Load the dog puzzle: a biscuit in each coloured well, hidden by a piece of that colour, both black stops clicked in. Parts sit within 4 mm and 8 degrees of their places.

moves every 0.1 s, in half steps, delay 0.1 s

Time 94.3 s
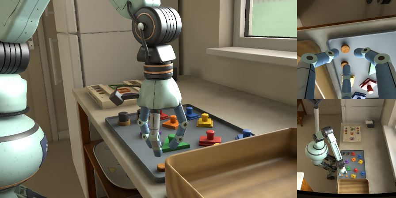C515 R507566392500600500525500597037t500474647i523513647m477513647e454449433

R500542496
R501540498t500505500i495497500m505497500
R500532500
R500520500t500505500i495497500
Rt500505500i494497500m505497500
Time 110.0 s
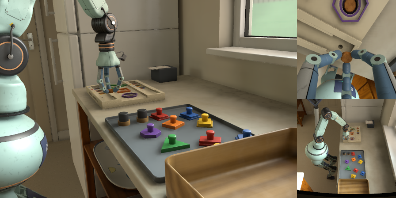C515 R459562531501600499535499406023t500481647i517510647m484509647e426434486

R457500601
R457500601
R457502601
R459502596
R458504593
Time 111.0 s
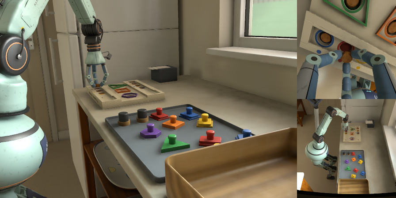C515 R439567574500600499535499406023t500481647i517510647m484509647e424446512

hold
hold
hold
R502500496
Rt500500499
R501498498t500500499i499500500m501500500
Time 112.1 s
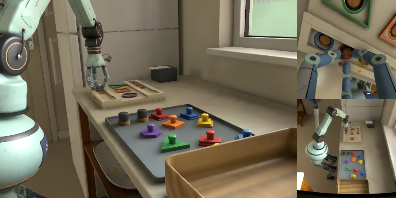C515 R439568574500600500535500406030t500477647i520512647m480511647e424446512

hold
hold
hold
R502500496491500496500
R501500492481500494500
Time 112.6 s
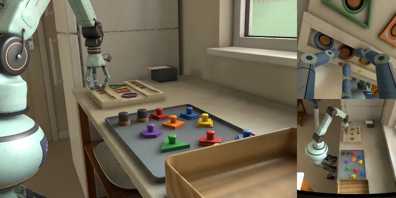C515 R440568573501600497535497406037t500473646i523513647m477513647e424447513

R502500490472500489500
R502498490466500487500
R502500490465500486500
R503502488464500488500
R502506490472500489500
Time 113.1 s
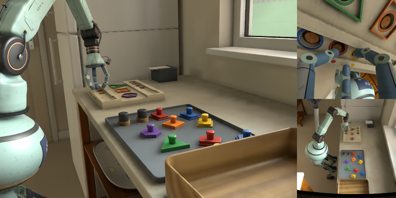C515 R441568570512594468533466412037t500473646i523514647m477513647e422455523

R501508494482500492500
R498510499491500496500
R498510505
R502508505
R508504501
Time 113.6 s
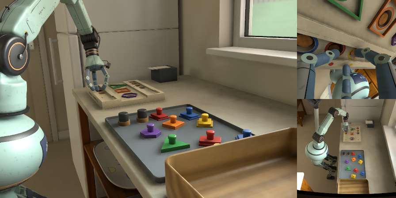C515 R441570569515590460532457415035t500476645i523513647m477513647e421459527

R511500496
R508494493500500500500t500496502
R502488495t500496502
R501482498t500498501
R500482500t500501500
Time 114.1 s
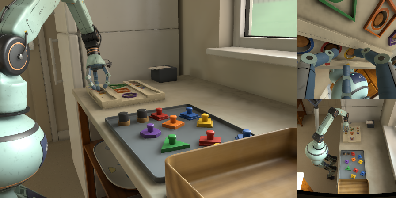C515 R442567568515590460532457415038t500472647i523514647m477513647e422458525

R500482500
hold
R500496500
hold
hold
R500490500504500502500
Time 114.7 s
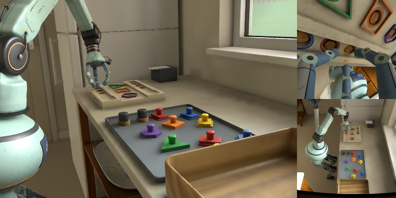C515 R442565568515590460532457415037t500474647i523514647m477513647e421457524

R502478496507500503500t500501500i499499500m501499500
R512468483512494508500
R525464465517488512500
R544472441514480513500
R558486421511474514500
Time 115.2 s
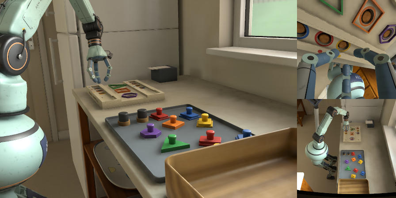C515 R448558561511595471542469415035t500475647i522513647m477513647e424446512

R563496414508470512500
R564498412506470511500
R564500412506470511500
R566500411508468510500
R566500411507466510500
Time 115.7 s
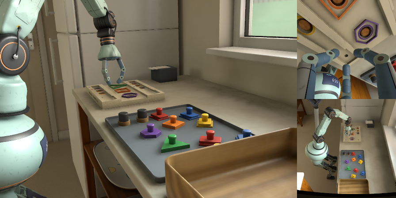C515 R465557538507598481568482429035t500475647i522513647m477513647e429438494

R564500411507466510500
R566500411507468508500
R566500411507468508500
R564500411508466506500
R564502412508468506500
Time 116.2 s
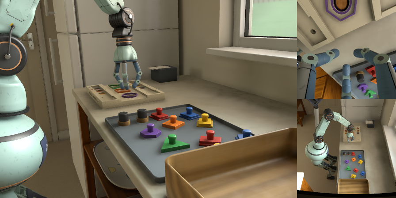C515 R483557514503600491587493452035t500475647i522513647m477513647e432435481

R565500413508468506500
R566500411506466505500
R565504413507466503500
R562506416507468503500
R556510424504472502500
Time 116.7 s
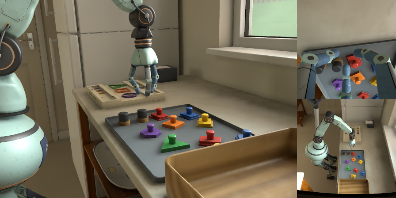C515 R501558491500600499598500479035t500475647i522513647m477513647e440437473

R546512437502478501500
R532510458500484500500
R518506475499490497500
R509502489
hold
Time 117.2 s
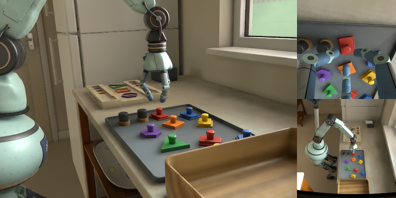C515 R509560480500600500600500492035t500475647i522513647m477513647e445439470

R500500500500500500500
hold
hold
R498510504
R497520507
R498532505
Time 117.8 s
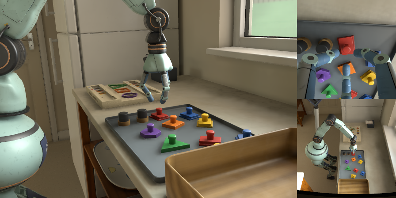C515 R509562481500600500600500492035t500475647i522513647m477513647e446440471

R498542504t500506500i495497500m505498500
R499538502
R500526500t500506500i495497500m505497500
R500512500t500506500i495497500m505497500
Rt500506500i495497500m505497500
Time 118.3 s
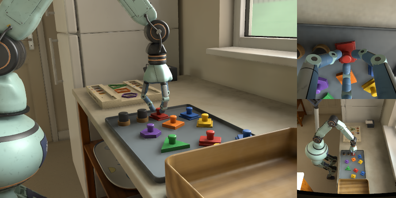C515 R509570481500600500600500492022t500481647i517510647m483510647e451443472

Rt500506500i495497500m505497500
Rt500501499m501499499
Rt500507496i492495495m509495495
Rt500512493i485491490m516491490
Ri486492491m515491491
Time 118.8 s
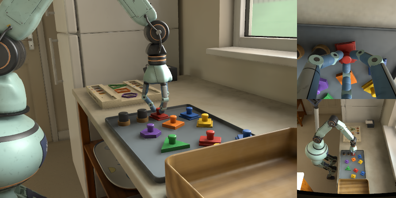C515 R509570481500600500600500492016t500485647i514508647m485509647e451443472

R500490500m514491492
R499476502t500511495i487493493
R500456511
R497442525500502500500
R496450553499506502500
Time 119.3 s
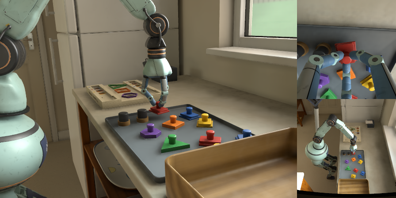C515 R508562484500600500600500491016t500485646i513508646m485508646e445440472

R494466581499508502500
R492482600500508500500
R492492606500508500500
R490498610500510500500t500513494i485492491m516491491
R490500610502510501500t500511495i487493493m514492493
